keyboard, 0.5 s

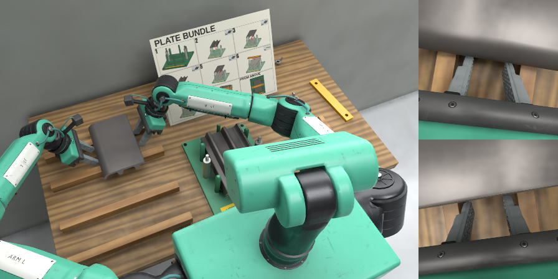R -196 1052 712, -45 87 -21, -40 1 92, 41. L -342 1066 648, 49 85 21, 40 -1 -92, 41. Base. Camera 1100, 2 83 56, 100 -3 0

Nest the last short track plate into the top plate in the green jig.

R> a10 r12 s3 L> d9 r13 w5
